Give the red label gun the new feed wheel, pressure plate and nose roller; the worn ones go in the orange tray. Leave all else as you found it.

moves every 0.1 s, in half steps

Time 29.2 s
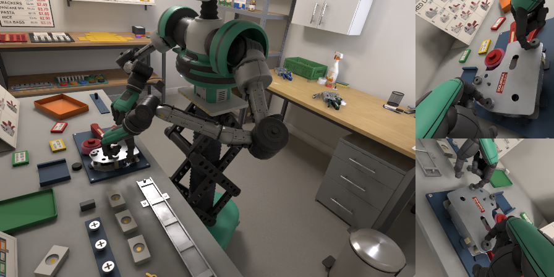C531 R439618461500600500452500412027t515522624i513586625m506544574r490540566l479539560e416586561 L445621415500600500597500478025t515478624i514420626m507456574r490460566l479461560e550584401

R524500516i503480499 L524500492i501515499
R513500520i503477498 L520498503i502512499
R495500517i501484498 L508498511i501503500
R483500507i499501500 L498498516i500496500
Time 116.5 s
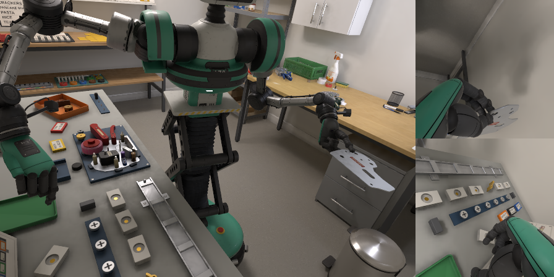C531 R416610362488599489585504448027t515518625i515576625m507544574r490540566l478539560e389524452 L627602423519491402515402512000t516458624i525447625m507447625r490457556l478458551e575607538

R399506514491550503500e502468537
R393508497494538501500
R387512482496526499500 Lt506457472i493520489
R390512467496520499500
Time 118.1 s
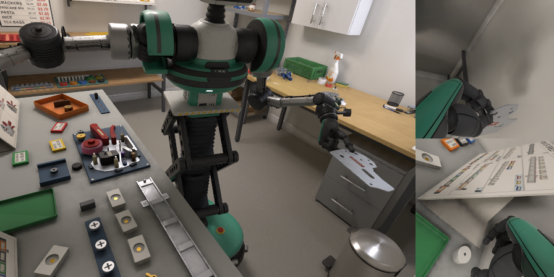C531 R369618337484598489554499416027t515518625i515576625m507544574r490540566l478539560e392545435 L626602423519491402515402512000t516458624i524447625m507447625r490457556l478458551e575607538

R512546502502500502500
R512556500
R506548501
R500536500
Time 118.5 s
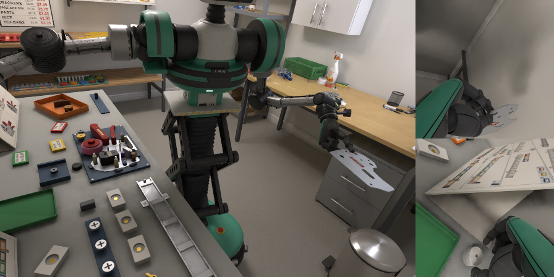C531 R371627337484598490554500416027t515518625i515576625m507544574r490540566l478539560e393548433 L627602423519491402515402512000t516458624i524447625m507447625r490457556l478458551e575607538

R500528502
R500516502
hold
R500500500
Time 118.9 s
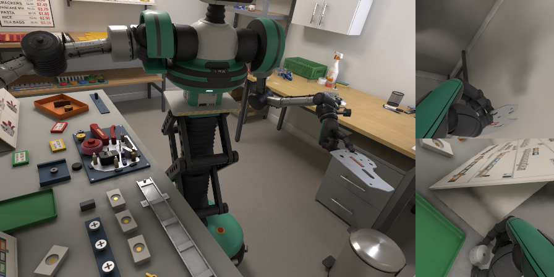C531 R371631338484598490554500416027t515518625i515576625m507544574r490540566l478539560e394550432 L626602423519491402515402512000t516458624i524447625m507447625r490457556l478458551e575607538

hold
Rt500505500i500498500
Rt500507500i500492500
Ri500490500
Rt500505500i500495500
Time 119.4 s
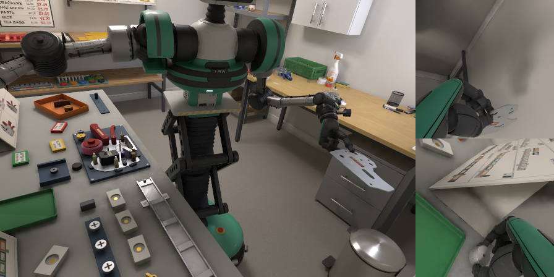C531 R371631338484598490554500416018t515523625i515569626m507544574r490540566l478539560e394550432 L626602423519491402515402512000t516458624i524447625m507447625r490457556l478458551e575607538

Rt500502500i501499500
Rt500507499i501495499m500500499r500500499l501500499
Rt501511497i502489497m500500497r500500497l501500497
Rt501513497i501487497
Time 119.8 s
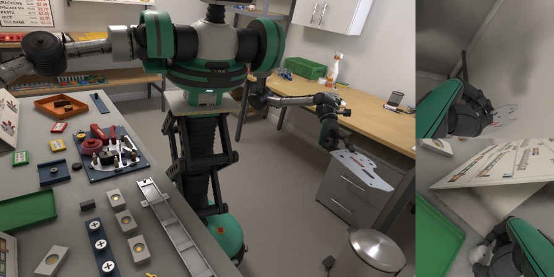C531 R371631338484598490554500416016t515525624i516569625m507544572r490540564l479539558e394550432 L626602423519491402515402512000t516458624i524447625m507447625r490457556l478458551e575607538

Rt501512497m500500497r500500497l501500497
R500496500498500500500t501513497i501487497m500500497r500500497
R500492500m500500497r500500497l500500498
R500486500m500500497r500500497l500500498
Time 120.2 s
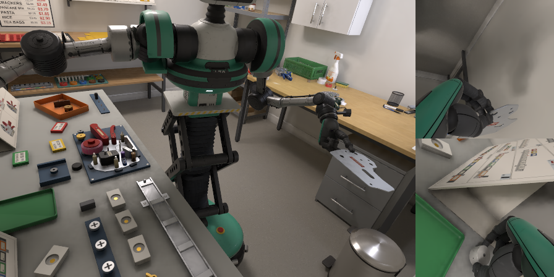C531 R371630338484598489554499416016t515525624i515568625m507544568r490540561l479539555e394549432 L626602423519491402515402512000t516458624i524447625m507447625r490457556l478458551e575607538

R500478500
R499460504m500500497r500501497l500501498
R496444514
R492440537m500500497l500501498
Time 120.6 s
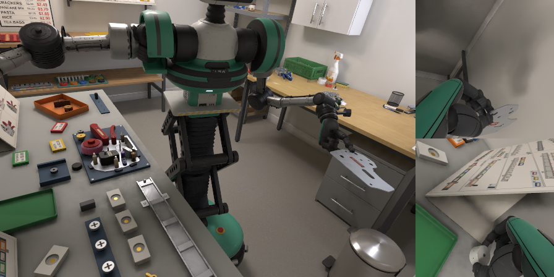C531 R370622339483598489554499416016t515525624i515568625m507544565r490540558l479540553e392545435 L626602423519491402515402512000t516458624i524447625m507447625r490457556l478458551e575607538

R492448562m500501498r500501499
R516460579500494498500
R547472586500488498500
R576480583500484498500m500500499r499501499l500501499e489442581
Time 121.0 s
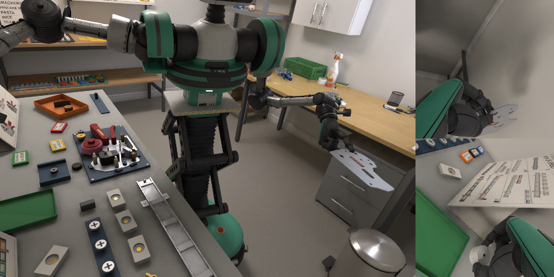C531 R376614355484598488558499418017t515525624i515568625m507545563r490541557l478541551e388531450 L626602423519491402515402512000t516458624i524447625m507447625r490457556l478458551e575607538

R591484575502482498500e492464578
R599486568502480498500
R599488566502480498500r500502499
R599490564502478498500
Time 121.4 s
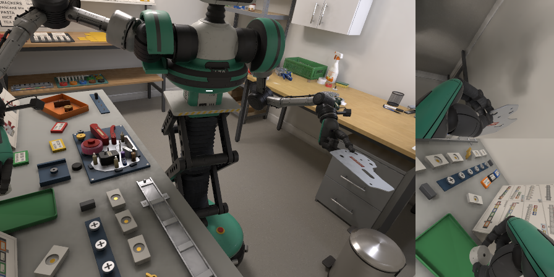C531 R395611369485598486568500427016t515525624i515568625m507545562r490543556l478542551e387523464 L626602423519491402515402512000t516458624i524447625m507447625r490457556l478458551e575607538

R596490560500474498500
R587492552502460498500
R576494544502446498500e498510516
R569498539502438498500
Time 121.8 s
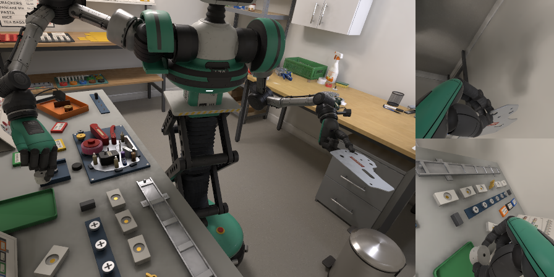C531 R413609379490598482587500451016t515525624i515568625m507545562r490543556l478542551e388521470 L627602423519491402515402512000t516458624i524447625m507447625r490457556l478458551e575607538

R567498537502436498500
R569498535502436498500
R571498536502438500500
R571498536502438500500
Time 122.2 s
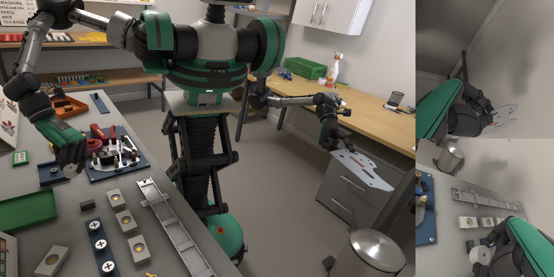C531 R425608385497598480599500487016t515525624i515568625m507545562r490543556l478542551e387525469 L626602423519491402515402512000t516458624i524447625m507447625r490457556l478458551e575607538

R572498534502436500500
R570498533502436498500
R570498533502438498500
R564498532502444500500
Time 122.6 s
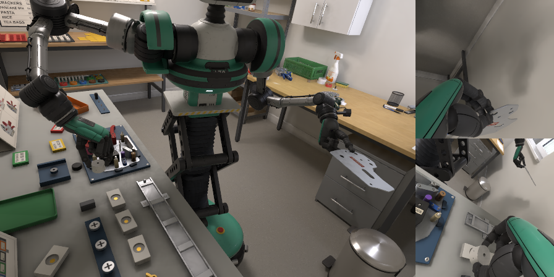C531 R441608393507598482593500536016t515525624i515568625m507545562r490543556l478542551e386528463 L626602423519491402515402512000t516458624i524447625m507447625r490457556l478458551e575607538

R555498527502454500500
R532498517500472500500
hold
hold
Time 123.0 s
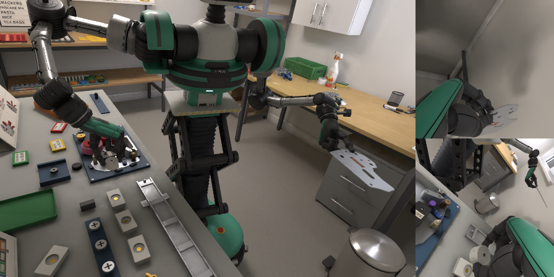C531 R447608396510598483586500551016t515525624i515568625m507545562r490543556l478542551e386530458 L627602423519491402515402512000t516458624i524447625m507447625r490457556l478458551e575607538

hold
R500500500 B500501498
B501504490
B503508477
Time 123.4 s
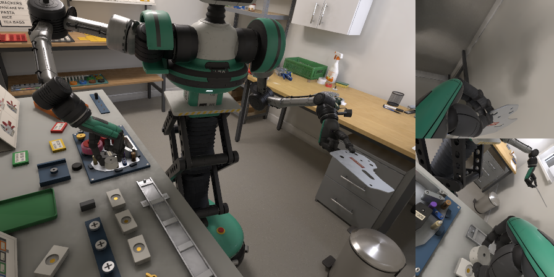C531 R446608397510598483587500550016t515525624i515568625m507545562r490543556l478542551e387530459 L626602422518491402515402512000t516458624i524447625m507447625r490457556l478458551e576607537

R502498500 B505513464
B506517453
B507521443
B509523434
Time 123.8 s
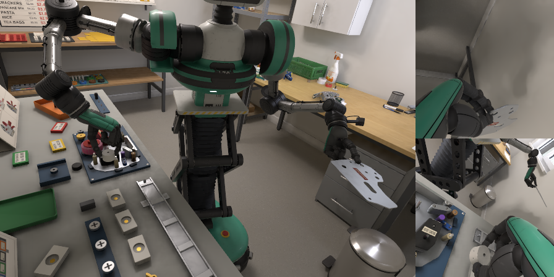C531 R441608407507598482593500536016t515525624i515568625m507545562r490543556l478542551e390530475 L623602405504491400516402509000t516458624i524447625m507447625r490457556l478458551e588607528

B510526427
B511528421
B511529417
Lt505458473 B512529416
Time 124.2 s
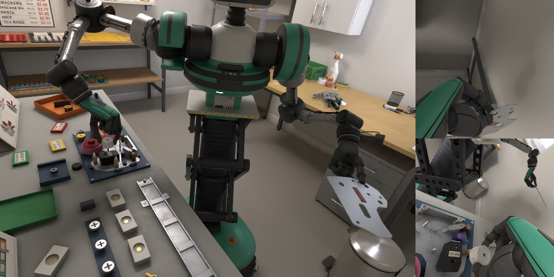C531 R435608423503598481599500515016t515525624i515568625m507545562r490543556l478542551e401530500 L612602381481491402518402505000t516458624i524447625m507447625r490457556l478458551e606607509

Rt500513497 B512529418
B511529421
B510527425
B509524432
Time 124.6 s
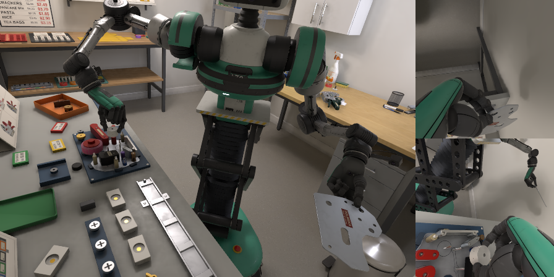C531 R434608440499598480600500493016t515525624i515568625m507545562r490543556l478542551e417530523 L597602360460491409519402501000t515458624i524447625m507447625r490457556l478458551e619607486

B508521441
B506517452
B505513463
B503509475
